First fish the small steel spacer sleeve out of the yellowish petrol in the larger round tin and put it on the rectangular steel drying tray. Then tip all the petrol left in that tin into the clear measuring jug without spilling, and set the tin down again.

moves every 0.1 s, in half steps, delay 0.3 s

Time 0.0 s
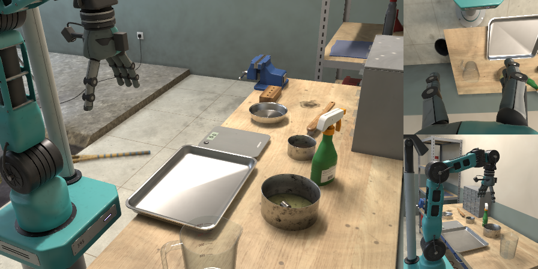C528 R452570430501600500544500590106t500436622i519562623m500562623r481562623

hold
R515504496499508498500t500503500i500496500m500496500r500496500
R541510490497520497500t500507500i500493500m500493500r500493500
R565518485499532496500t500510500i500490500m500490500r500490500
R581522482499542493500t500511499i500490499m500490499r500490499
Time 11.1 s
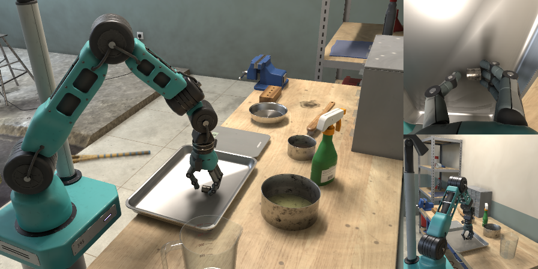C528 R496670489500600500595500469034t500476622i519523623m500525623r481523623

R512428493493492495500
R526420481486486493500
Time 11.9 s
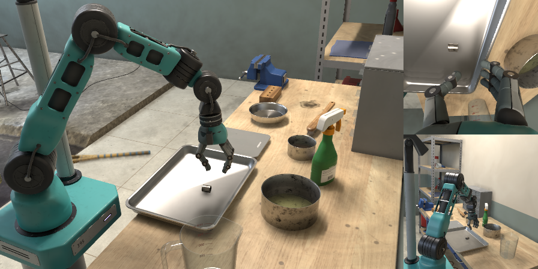C528 R507647481511598486598487485033t500476622i519523623m500524623r481523623

R579506438475474485500
R569506446477478485500
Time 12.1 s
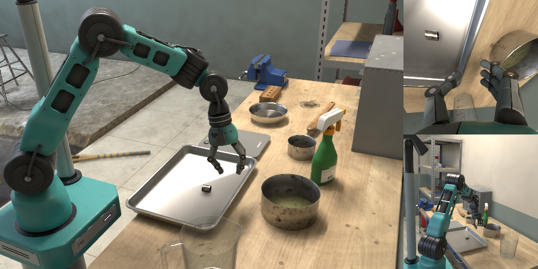C528 R516646474518596478598481497033t500476622i519523623m500524623r481523623

R554504456481482487500
R535502474488488492500
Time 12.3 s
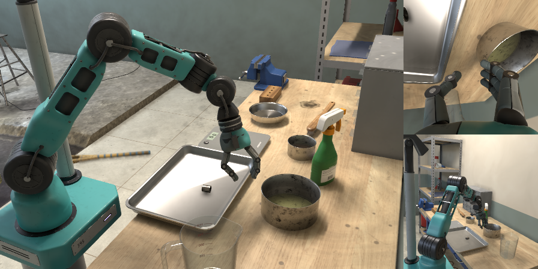C528 R522647469524593473597477505033t500476622i519523623m500524623r481523623

R514500489
R503502497
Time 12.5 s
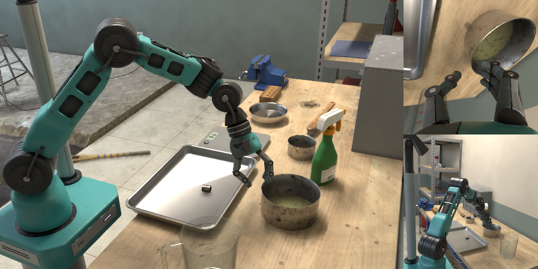C528 R532647462532589467594472517033t500476622i519523623m500524623r481523623

hold
hold
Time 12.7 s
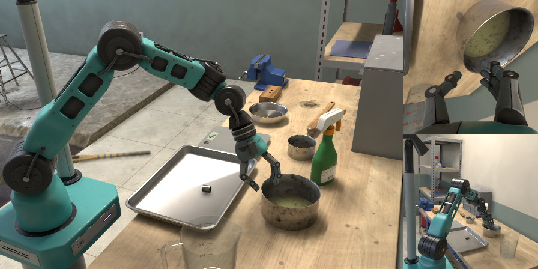C528 R535647459536587465593471522033t500476622i519523623m500524623r481523623

hold
R498518501
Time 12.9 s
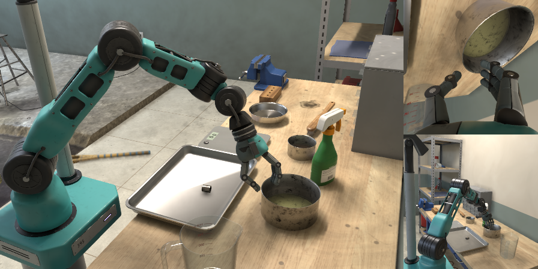C528 R535648459536587465593470522033t500476622i519523623m500524623r481523623

R497540503t500501500i500498500m500498500r500499500
R498556501t500505500i500495500m500495500r500495500
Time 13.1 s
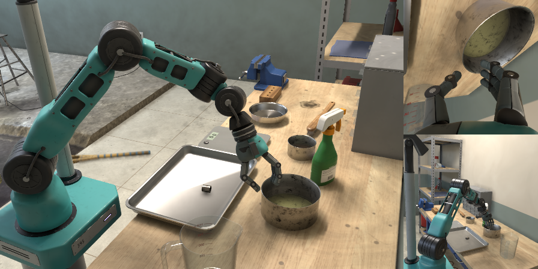C528 R535648459536587465593470522033t500476622i519523623m500524623r481523623

R498558501m500495500
R500556500t500505500i500495500m500495500r500495500
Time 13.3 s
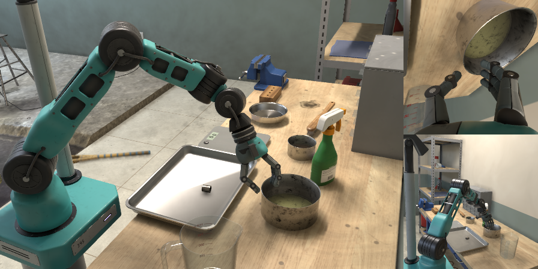C528 R535650459536587465593470522033t500476622i519523623m500524623r481523623

R500546500t500505500i500495500m500495500r500495500
R500534500t500501500i500499500m500499500r500500501
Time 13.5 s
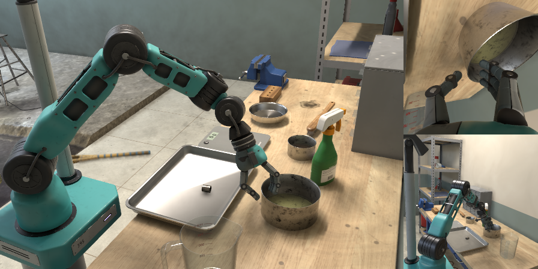C528 R534656459536587465593470522028t500478622i519521623m500521623r481521623

R500524500t500506498i500497499m500496499r500497499
R500516500t500501500i500499500m500498500r500499500
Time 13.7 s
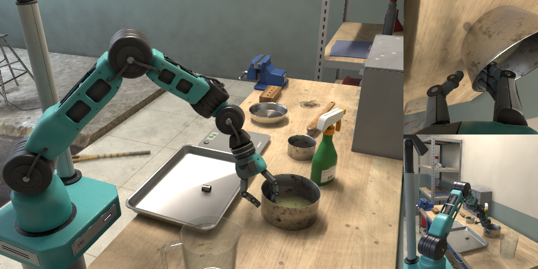C528 R534662459536587465593470522023t500480622i519518623m500518623r481518623

R500510500t500502500m500499500r500498500
Rt500508498i500496499m500495499r500495499
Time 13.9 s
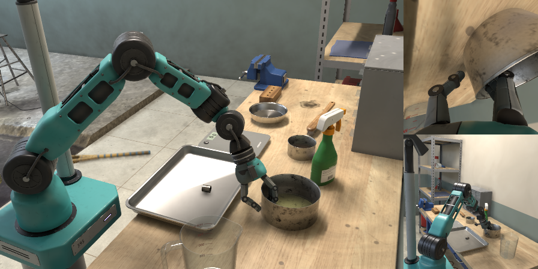C528 R534665459536587465593470522020t500482622i519516623m500517623r481517623

Rt500517492i500490496m500491496r500490496
Rt500519491i500489496m500490496r500490496
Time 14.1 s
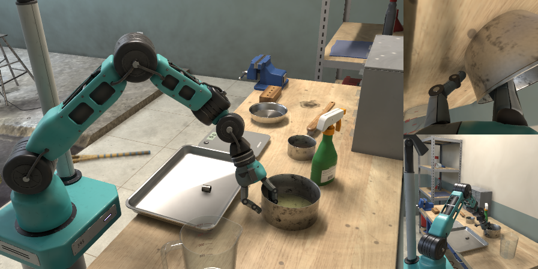C528 R534667459536587465593470522017t500484621i519516623m500515623r481516623

Rt500516492i500491497m500492497r500492497
Rt500512494i500496499r500491497
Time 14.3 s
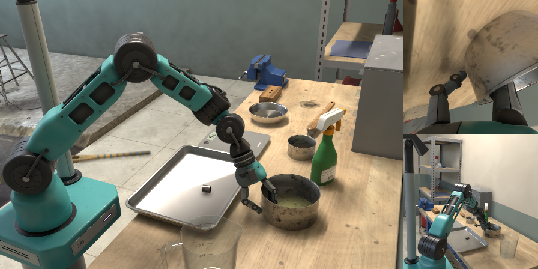C528 R535667459536587465593470522011t500487620i519514622m500513623r481514623

Rt500509496i500498501m500497500r500490497
Rr500489497
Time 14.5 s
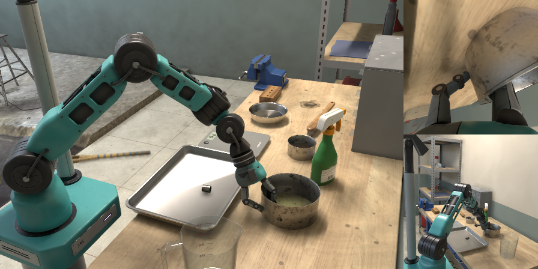C528 R534667459536587465593470522000t500492618i519508620m500507620r481512621

Rt500511495i500497500m500496499r500489496
Rt500513493i500496499m500495498r500488495
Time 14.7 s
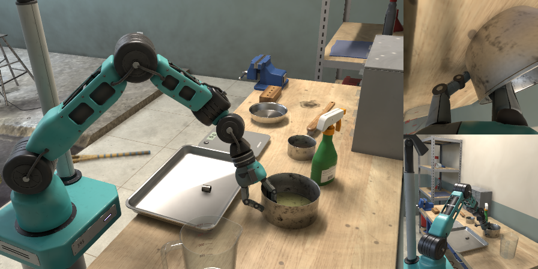C528 R534667459535587465593471522000t500493618i519508620m500507620r481512622

R499500498t500517491i500494498m500493497r500486494
R499490498
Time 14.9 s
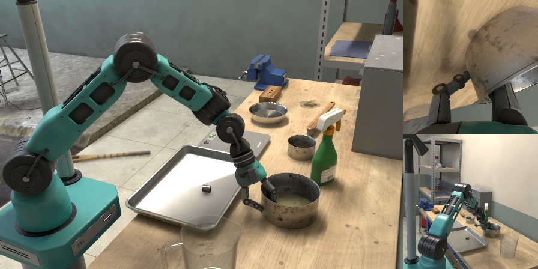C528 R534667460535587465593471522000t500492619i519508621m500506621r481511622

R499478498t500515492
R497460500t500512494i500498499m500495498r500488495
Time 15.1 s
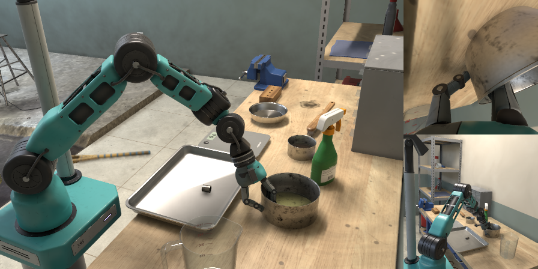C528 R534667460535587465593471522000t500492619i519507621m500506621r481511622

R493446501t500514493i500497499m500494497r500486495
R482432500500504497500t500517491i500495498m500492496r500485494
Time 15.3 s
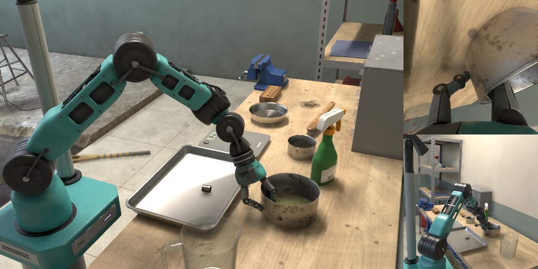C528 R534666459535587465593471522000t500493619i519507621m500506621r481511622

R470424498500508497500t500518490i500494498r500484493
R460418499500508497500i500493498m500491496
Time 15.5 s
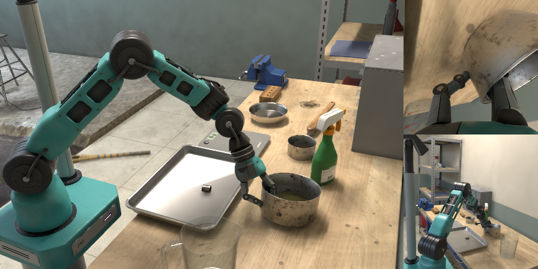C528 R534661459535587465593471522000t500492619i519507621m500506621r481511622

R456418500500510500500
R449420498502514499500r500483493
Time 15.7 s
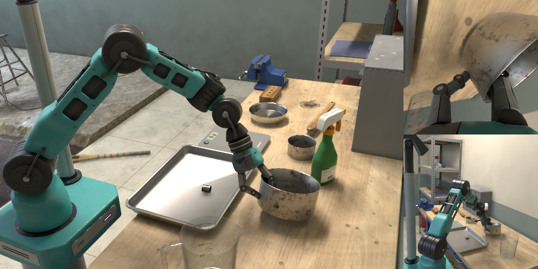C528 R531654459535587464593470520000t500492619i519507621m500506621r481511622

R442426496502518499500
R432434496500522497500
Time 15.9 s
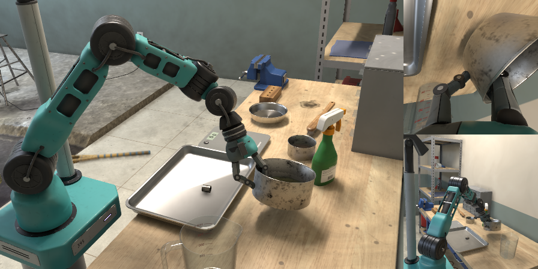C528 R527645459535586463594470517000t500492619i519507622m500506621r481511622

R425446497500526497500
R424462495500530497500m500490495
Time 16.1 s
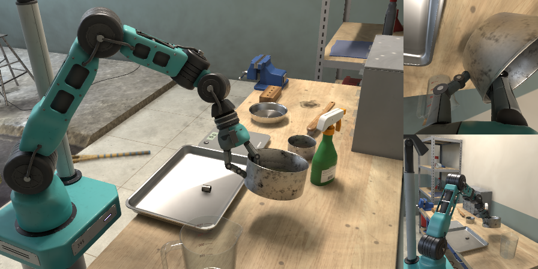C528 R521637458532587462595470512000t500492619i519507622m500506621r481511623

R427476496500530497500
R432486496503530497500
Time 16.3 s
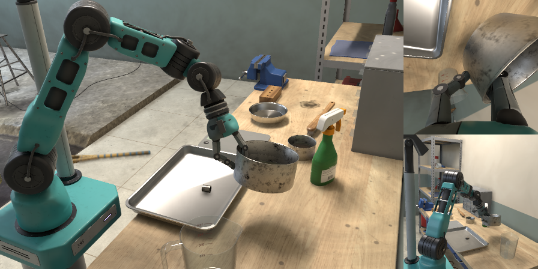C528 R514630458530586459595469504000t500492619i519507622m500505621r481511623

R440490493505530496500
R465492485510526497500
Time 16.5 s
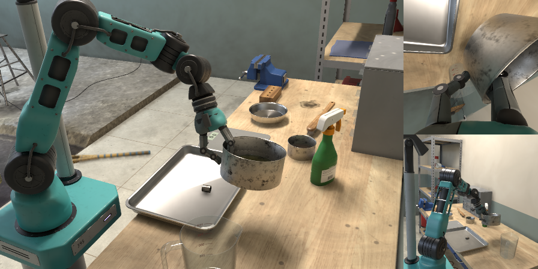C528 R505627458526586457595468493000t500492619i519507622m500505621r481511623

R489490478516524494500
R507486471518522493500
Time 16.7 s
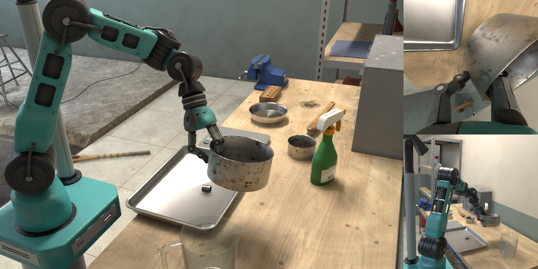C528 R498626457521587455593468482000t500492619i519507622m500505621r481511623

R511486473519518492500
R511488476518514493500
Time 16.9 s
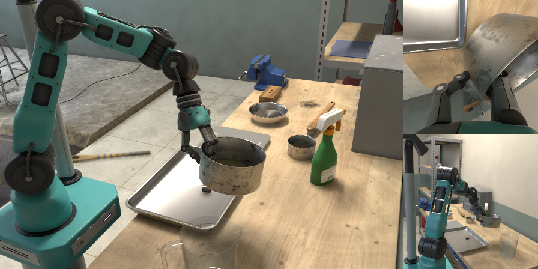C528 R495625455518589457591468472000t500492619i519507622m500505621r481510623

R509488480515512493500
R506492485511510494500
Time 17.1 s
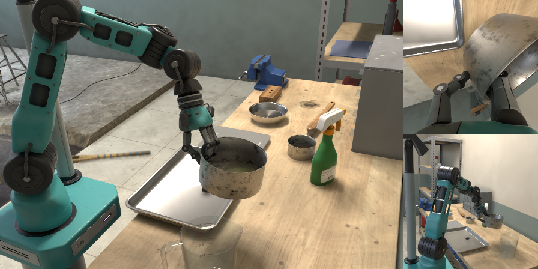C528 R496624453518590461588468465000t500492619i519507622m500505621r481510623

R504494489507508496500i500495498m500490494r500484492
R503496495503504497500
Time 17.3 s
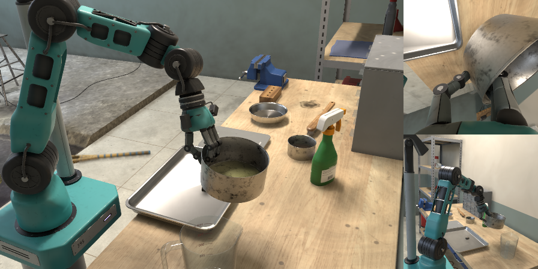C528 R497623450517593467585469457000t500492619i519507622m500505621r481510623

hold
hold
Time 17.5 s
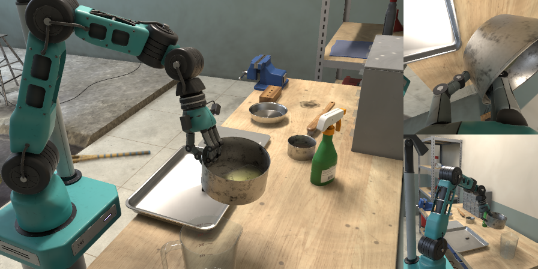C528 R498622448518594470582469452000t500492619i519507622m500505621r481510623

hold
R498494491508504494500
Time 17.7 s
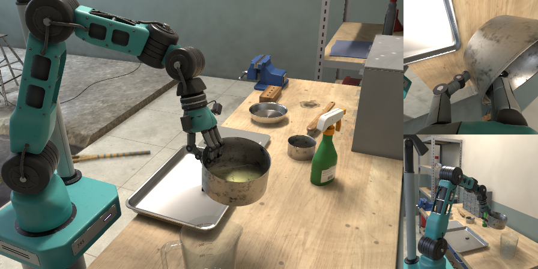C528 R498622448518594471582469451000t500492619i519507622m500505621r481510622

R500488482515508487500
R500482472522510482500
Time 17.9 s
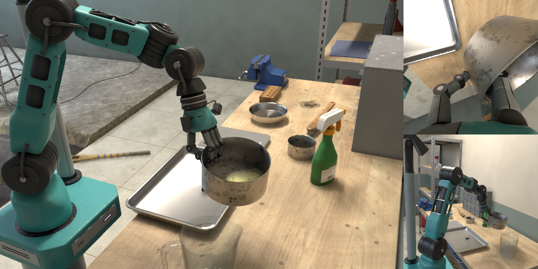C528 R498622448518594471582469451000t500492619i519508622m500505621r481510622

R499482470526510478500
R496482467529512476500
